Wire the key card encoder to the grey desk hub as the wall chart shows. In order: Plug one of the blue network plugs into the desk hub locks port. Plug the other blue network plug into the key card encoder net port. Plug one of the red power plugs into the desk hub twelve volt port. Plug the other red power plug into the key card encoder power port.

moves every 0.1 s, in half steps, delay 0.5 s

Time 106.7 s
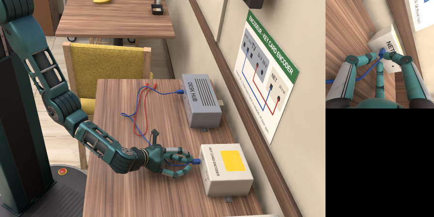C539 R531706430597521509519450416019t500482653i516509653m485509653e427665447

R510498501500500500500i494496499m507496499
R513498501t500500499i493496498m507496498
R516498501m503498498
R520500502i493496499
R521502504t500502499i496498499
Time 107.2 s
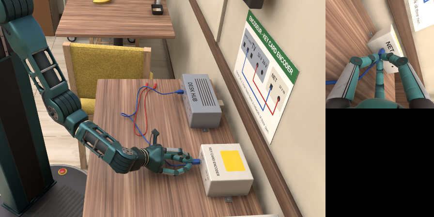C539 R531705430597521509519450416006t500489653i510506654m490506654e427664447

R521506504t500510495i491495494m516491491
R521508504t500518490i483490486m525485483
Rt500523486i477487480m532481475
Rt500520489i481489485m529483479
Rt500516492i485492490m524486484
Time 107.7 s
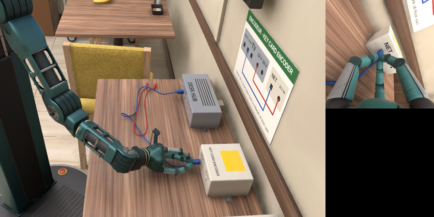C539 R532704430598520509518449416003t500487653i504502652m490506655e428664446

Rt500511495i490494494m519489489
R514496502t500507497i496498498m514492493
R511494502t500506497m513493493
R511490502
R510488501
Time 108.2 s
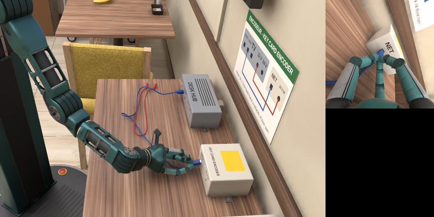C539 R533705430597521509519450416000t500489652i502501650m490506655e429663446

R510486501
R510488501
R511490502
Rt500507497m514492492
R510496501t500508497i494497497m515491492
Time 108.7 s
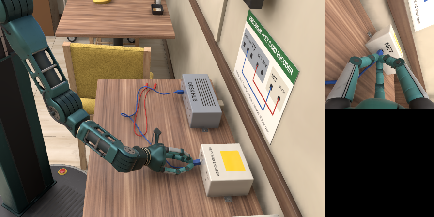C539 R532704430597522509519450416000t500489652i502501651m490506655e428664446

Rt500509496i493496496m516491491
Rt500510495i492495495m517490490
Rt500511495i491495494m518489489
R510496501t500512494i491495493m519489488
R511496502t500513494i490494493m520488487
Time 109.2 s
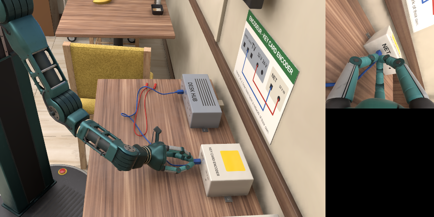C539 R533702430597522509519450416000t500488653i502501651m490506655e428664447

R514496502t500514493i489494492m521488486
R516496501m522487485
R517496502t500515492i488493491m523487484
R517496502t500516491i487492490m524486483
R518496501t500517491i486492489m525485482
Rt500518490i485491488m526485481
Ri484491487m527484480
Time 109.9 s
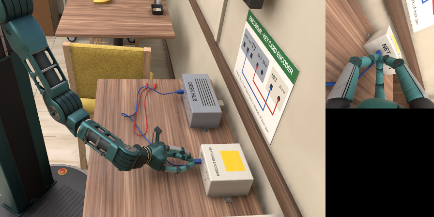C539 R533702430597522509519450416000t500488653i501500650m490505655e428664446

Rt500519489i483490486m528484479
Rt500520489m529483478
Rt500521488i482489485m530483477
R513498501i481489484m531482476
R507500501t500522487i480489483m532482475
R503500500
R497500500
R496500499
R494500500
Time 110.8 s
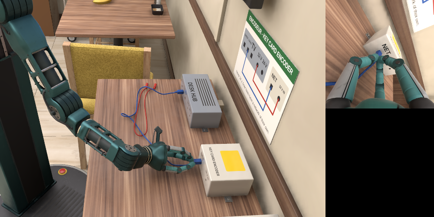C539 R533702430597522509519450416000t500489652i500500649m490506655e429663446

hold
hold
hold
R497500500t500519489i483490486m528484478
R500500500t500508495i497498495m514492489
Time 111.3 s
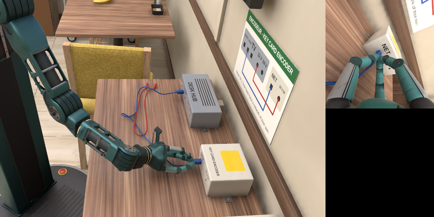C539 R533702430597521509519449416000t500489652i500500649m491505655e428664447

R499500499t500494499i512507502m497502496
R496500499t500490500i518510503m491505498
R493500499t500489501m490506499
R493498499t500493501m493504501
R493488499t500498500
R490478499t500501500
R487468502
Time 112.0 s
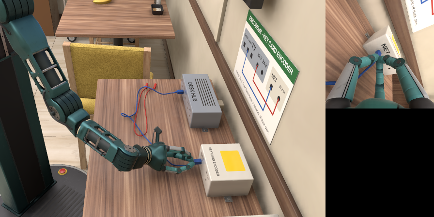C539 R533702430597521509518449416000t500488652i502501648m490505653e428664446

R484462502
R477458501
R469454498
R452450496
R439448492
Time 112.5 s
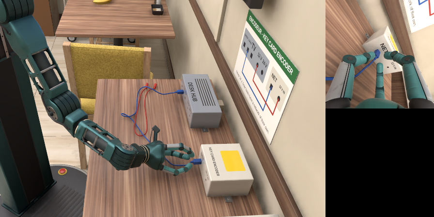C539 R531700430597521509519450416026t500478652i518510652m482510652e426665447

R433450492
R435458494
R450470495
R469482498
R484490499
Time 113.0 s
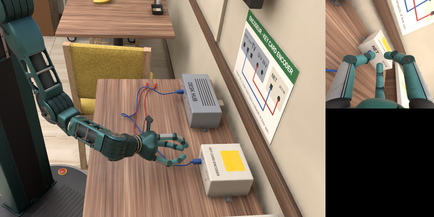C539 R523689430597521509519450416025t500479652i518510652m482510652e419669450

R493496499
hold
hold
hold
Rt500497501i503502501m497502501
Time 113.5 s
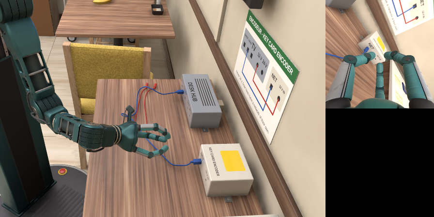C539 R509679428597521509519450416025t500479652i518510652m482510652e410672453

Rt500482505i516509505m484509505
Rt500459505i535520505m465520505
Rt500447500i546527500m454527500
Rt500459495i539523495m461523495
Rt500476494
Rt500490497
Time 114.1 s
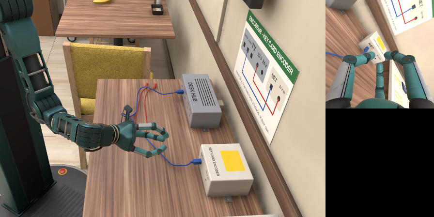C539 R508678428597521509519450416029t500477653i520511653m480511653e410672453

hold
hold
hold
Rt500501500
R502498513500496500500t500509500i495497500m505497500
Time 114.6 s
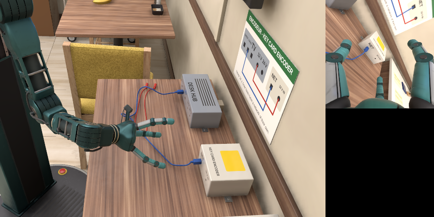C539 R508678428597521509519450416147t500418653i571541653m429541653e410672453

R507496534499492501500t500513500i490494500m510494500
R510496556497486506500t500511500i490494500m510494500
R512494572496482507500t500508500i490494500m510495500
R514492579496482507500t500505500i490494500m510494500
R514492582496480507500t500504500i490494500m510494500
